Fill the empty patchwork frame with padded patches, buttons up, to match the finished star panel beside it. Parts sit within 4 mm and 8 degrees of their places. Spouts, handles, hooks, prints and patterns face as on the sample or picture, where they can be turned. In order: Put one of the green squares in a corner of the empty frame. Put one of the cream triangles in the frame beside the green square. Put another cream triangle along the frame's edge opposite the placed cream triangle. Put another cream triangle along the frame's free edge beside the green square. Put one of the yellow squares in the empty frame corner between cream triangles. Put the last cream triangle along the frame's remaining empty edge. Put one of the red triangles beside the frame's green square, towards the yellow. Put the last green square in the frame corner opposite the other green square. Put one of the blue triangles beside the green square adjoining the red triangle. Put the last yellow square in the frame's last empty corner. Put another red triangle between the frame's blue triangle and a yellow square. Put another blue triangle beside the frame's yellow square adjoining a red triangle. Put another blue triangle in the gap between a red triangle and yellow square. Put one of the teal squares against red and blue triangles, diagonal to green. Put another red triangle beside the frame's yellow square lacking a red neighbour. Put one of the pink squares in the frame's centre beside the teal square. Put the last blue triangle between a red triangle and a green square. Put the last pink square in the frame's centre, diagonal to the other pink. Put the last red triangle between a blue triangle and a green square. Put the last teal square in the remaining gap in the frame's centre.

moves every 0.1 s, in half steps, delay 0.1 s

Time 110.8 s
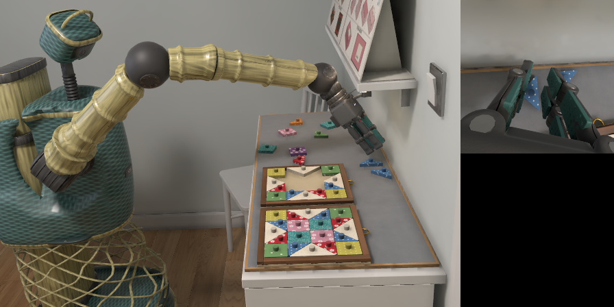C523 R586646594556579474459499409025e442572574

R500526502
R499510502
hold
R500500500
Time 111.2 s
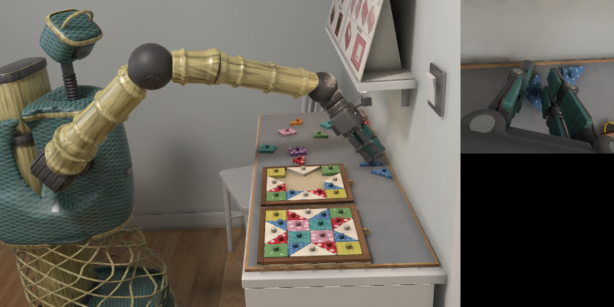C523 R586651594556579474459499409025e443573575

hold
R500500500500500500475
hold
hold
hold
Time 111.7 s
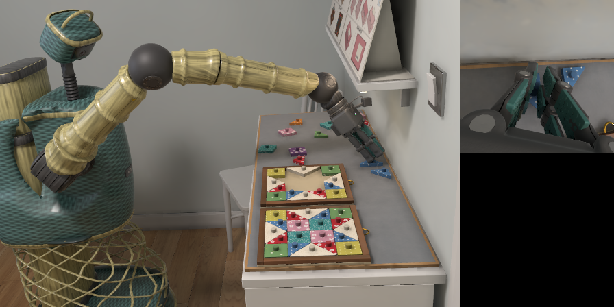C523 R586651594556579474459499409012e443574575

R498496500
R498480500e494498493
R496462501e490494494
R485456496500508500500e482480502
R467458490500516500500e473466507
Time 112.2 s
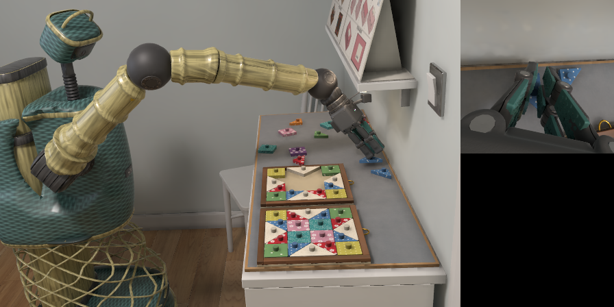C523 R586647594556579474459499409012e442573574

R441468486500522500500e458454506
R421480480500526500500e450450506
R411492474500528500500e446450505
R409496475500530502500e446452505
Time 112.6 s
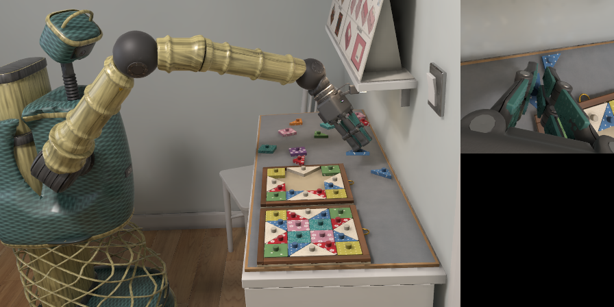C523 R574640591552578466446500416012e433564575

R405500474500530502500e448456505
R405500474499530502500e448458505
R405500474499528502500e448462506
R405502474500530502500e446464507
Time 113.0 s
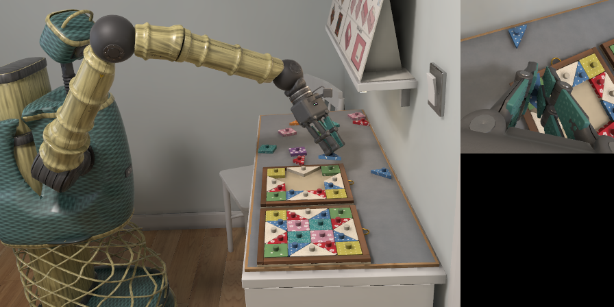C523 R554640585544578456429500429012e421553575

R405500474500530502500e448468506
R407500475500530502500e450468506
R414504478500530502500e459474508
R423510480500528502500e467480510
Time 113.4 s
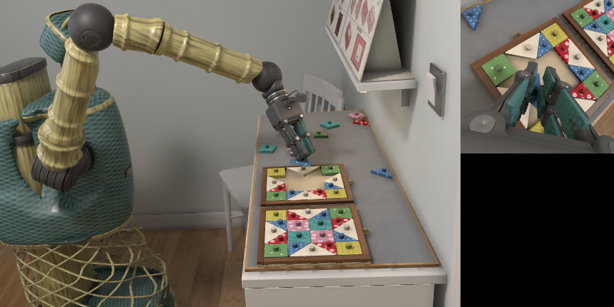C523 R534640579534578448416501446012e409546576

R445518485499522502500e482488511
R465520490499518502500
R483514496
R496504499
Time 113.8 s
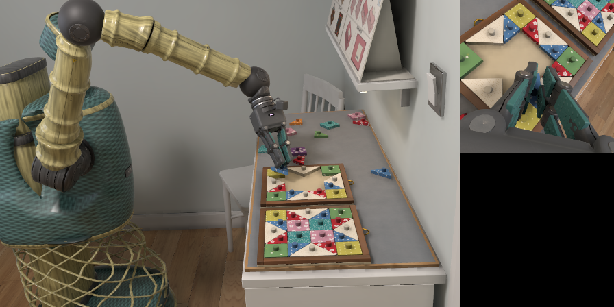C523 R521643575524578442408500461012e404543578

R500500500
hold
hold
hold
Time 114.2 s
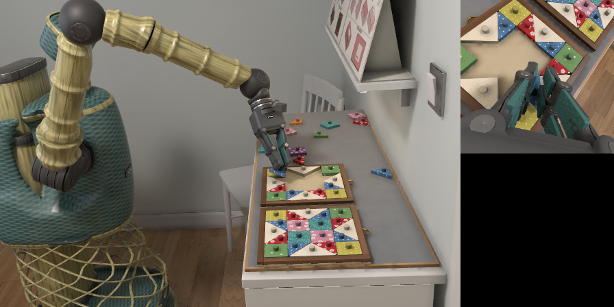C523 R520644575523578442407499462012e405543579

hold
R500498502
hold
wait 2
R500508500
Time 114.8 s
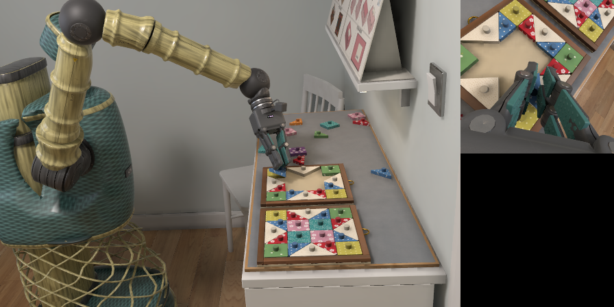C523 R520644575523578442407499462012e405543579

R498516500
R498522500
R498520500
R496516501
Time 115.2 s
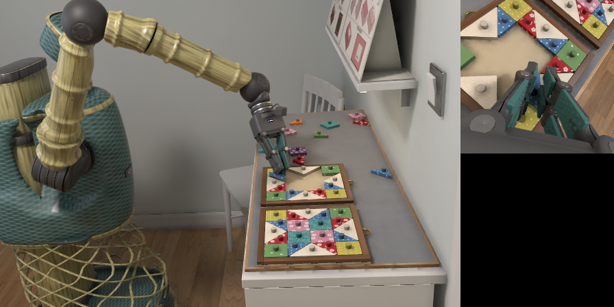C523 R520647575523578442408499462012e406543579

R495514503
R497508503
Re500502492
hold
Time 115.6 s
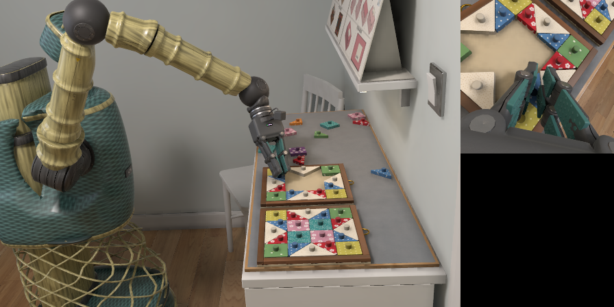C523 R520650575523578442407499462012e407543580

hold
R500500500500500500513
hold
hold
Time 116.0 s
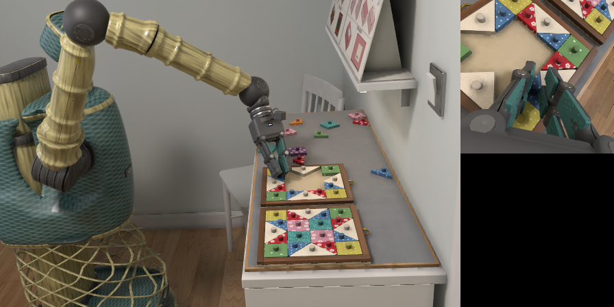C523 R520650575523578442407500462024e407544579

hold
R500496502
R500482500
R501464504
R498456519504496501500
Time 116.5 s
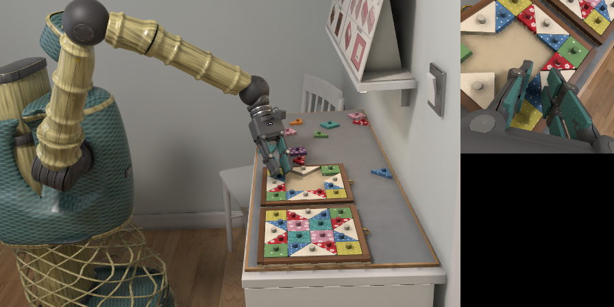C523 R520648575523578442407500462025e406543579

R497458538507490502500e476494485
R496472561509486504500e485498487
R495490581512484505500e495500497
R494498594512482507500e502500501
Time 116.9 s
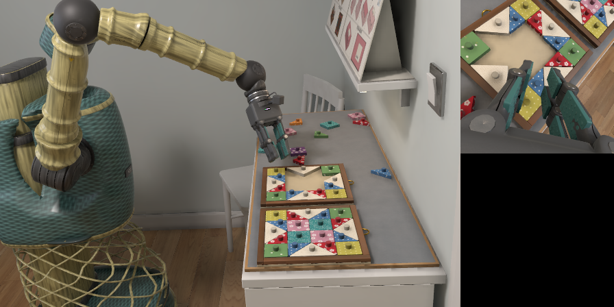C523 R519640583526581448410500456025e402542577

R493500598512482507500e507500504
R494502600512482507500e512502507
R494504602512482507500e516506508
R494502602512484507500e519506510
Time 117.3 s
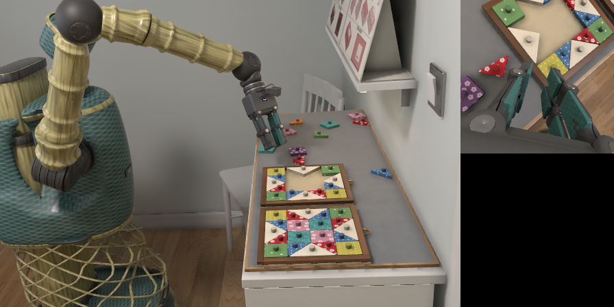C523 R518640604527587458417500444025e403542579

R494502600512482507500e521506511
R494504594513482509500e524510506
R495510581511482510500e528514504
R498516558508486508500e527514500
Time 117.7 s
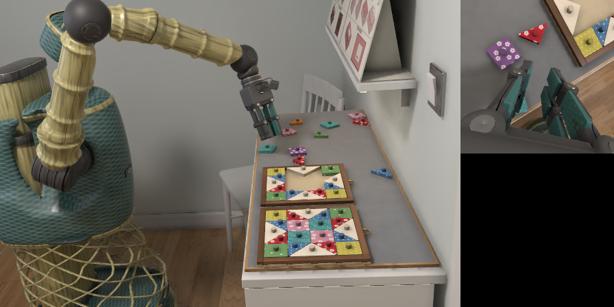C523 R516640626527591469425500434025e407543582

R499518537507490504500
R500512518505494503500
hold
hold
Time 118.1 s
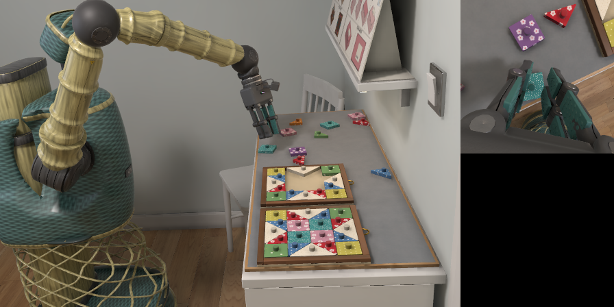C523 R516644635525594475430500428025e412545582

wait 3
R500500500
hold
hold
R500524500
R500546500
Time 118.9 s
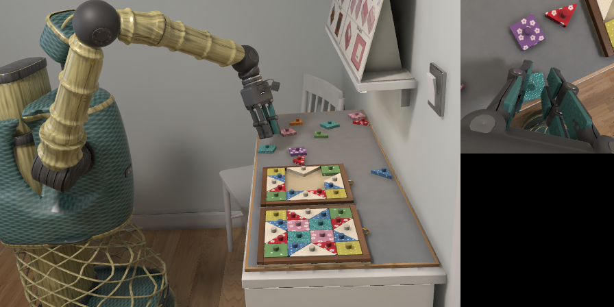C523 R516644635525594476430500428025e412545582

R502544501e518508506
R500526502e513506501
R498510500e506504501
Re502502500
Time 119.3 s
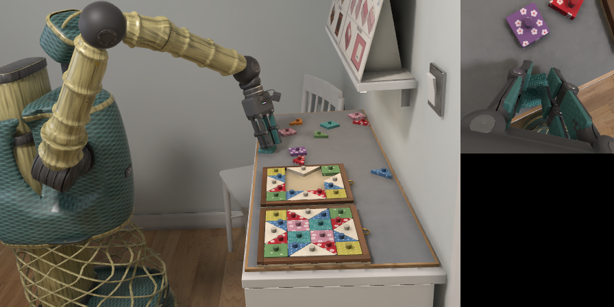C523 R516652635525594476430500428025e415547583

R500500500
hold
R500500500500500500475
hold
hold
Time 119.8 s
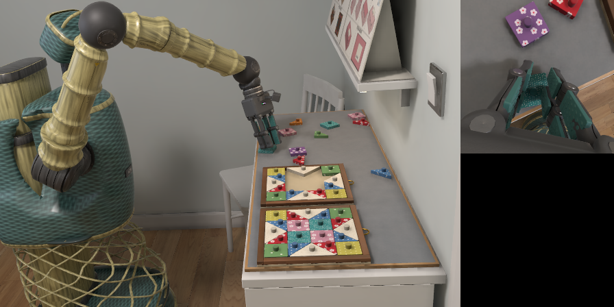C523 R516652635525594476430500428020e415547582

hold
R500496502
R500482502
R501464498
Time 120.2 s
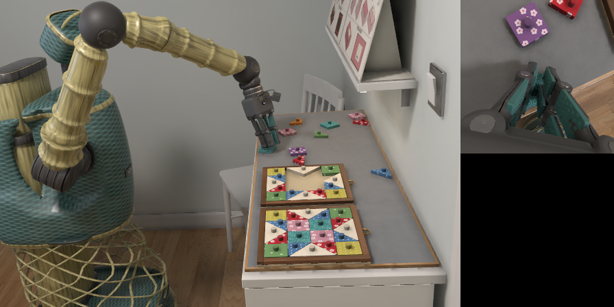C523 R516652635525594476430500428012e415547583

R504456481500498500500
R507458459500494500500e481504464
R513470433500492500500e480512443
R517480411500492500500e482518434
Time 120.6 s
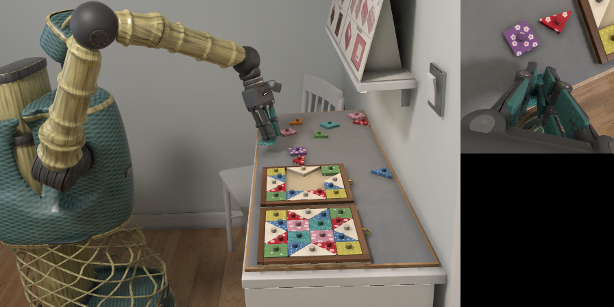C523 R517643629525594477432500426012e411546578

R520490398498492500500e481522431
R521498394498490499500e481526431
R520502396500490498500e481528432
R521500394500492500500e482530434
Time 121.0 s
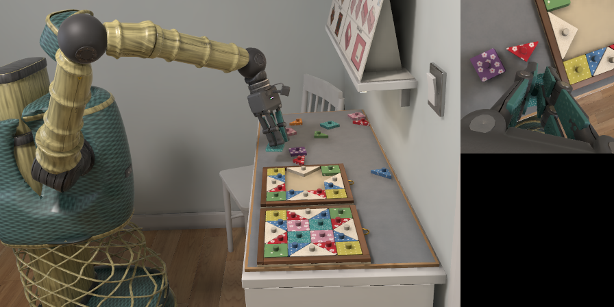C523 R522641606527594478438500422012e407551563

R521498394500492500500e483532438
R521500392498490500500e483534438
R520500394498490499500e484534442
R520500396498492499500e485534446
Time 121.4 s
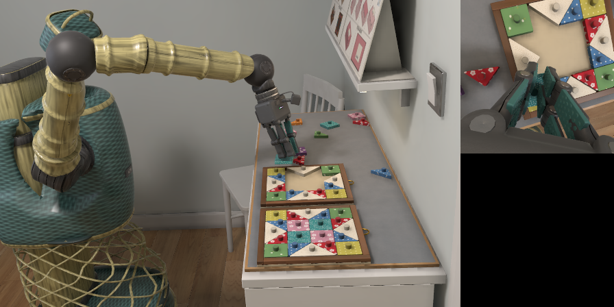C523 R527641583528594480444499417012e404558549

R520504405500492500500e489534453
R517510418500492500500e492532461
R512516439498492499500e495526470
R507518463498494499500
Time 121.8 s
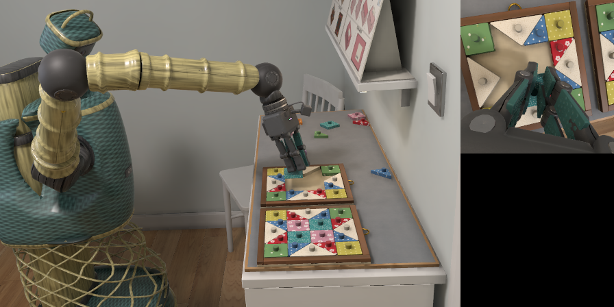C523 R531643563529594482449500414012e401566538

R503512485
hold
hold
R500498502
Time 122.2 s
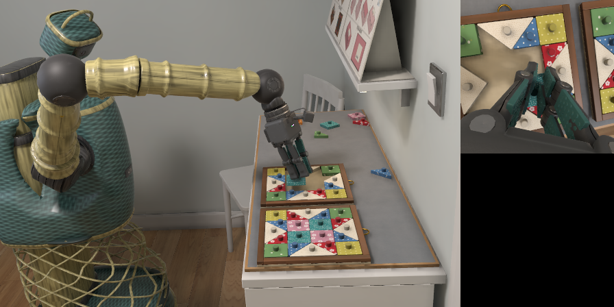C523 R531645560530594482451499413012e401569535

R500500500
R498508500
R496516501500498500500
R498520500
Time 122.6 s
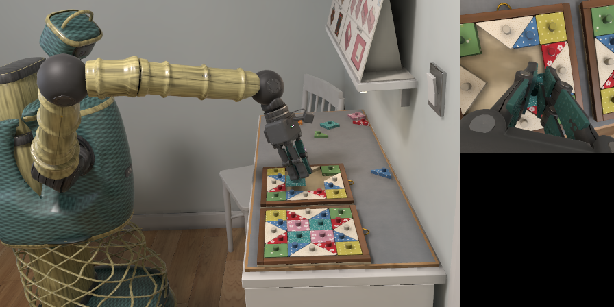C523 R531646559530594482451499413012e401569535

R500520500
R498516500
R496512499
R498506499
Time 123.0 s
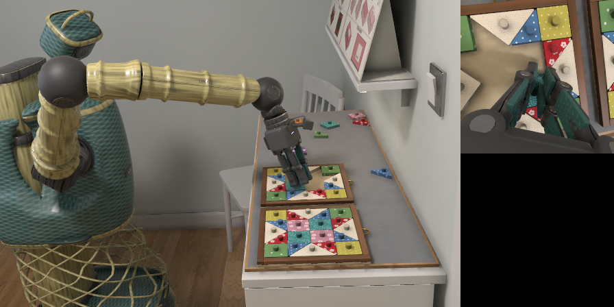C523 R531650559530594482452499413012e401569535

hold
hold
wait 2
R500500502500500500513
hold
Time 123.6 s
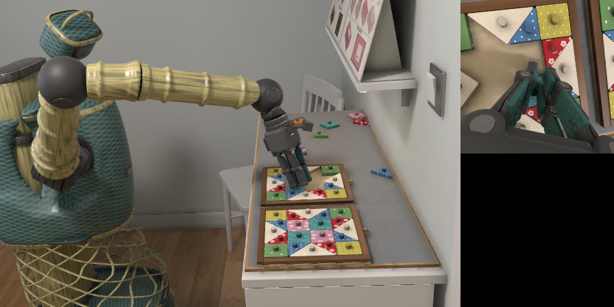C523 R531651559530594483452499413012e401570534

hold
hold
R498496500
R498482500e495500497
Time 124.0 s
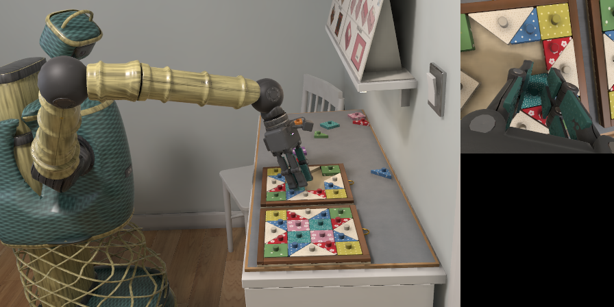C523 R531651559530594483452499413025e401570534

R501464504e494496501
R502456518500502500500e499486513
R507458537e508480525
R511472563500504500500e519476536
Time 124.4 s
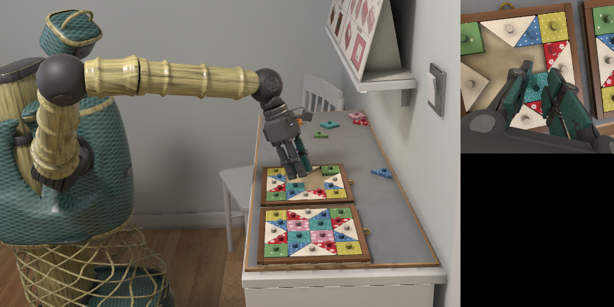C523 R531644562530594483451499413025e401568535

R514488581500504500500e530474546
R515496593500504500500e536474555
R516498599500506500500e541476558
R516500601e541480560
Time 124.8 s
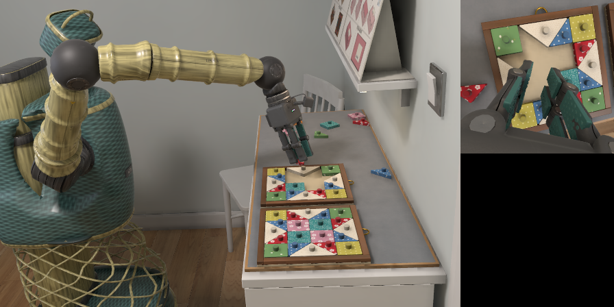C523 R534641580529594481448499415025e406563545

R517500597500504500500e539482560
R515504587500504500500e536486555
R513506577502504500500e533488550
R508512558e526494537
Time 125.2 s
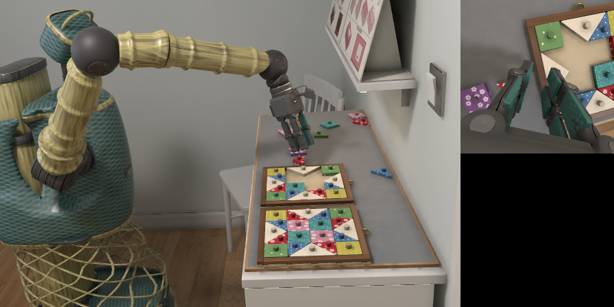C523 R537642600529594480445499416025e415559559

R505516536500502502500e520500522
R502512518
hold
hold
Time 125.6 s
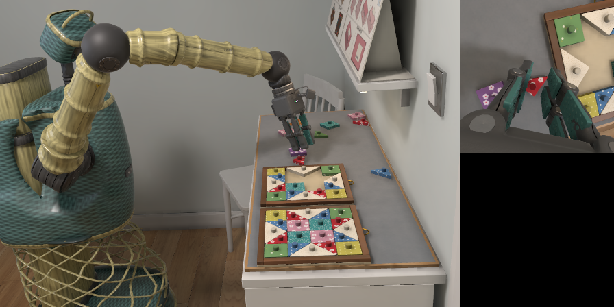C523 R538644607527594480444499417025e419558565

hold
R502522500501500498500
R501540498
R500540498
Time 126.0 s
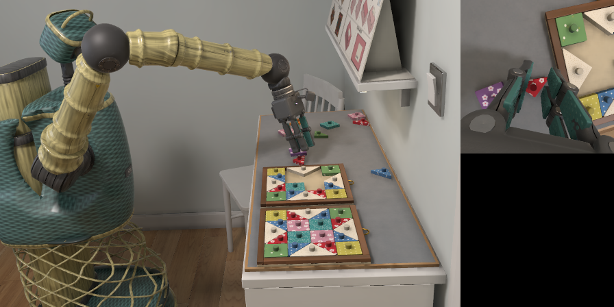C523 R538647607529594481444500417025e420558564

R500526500
hold
hold
R500500500
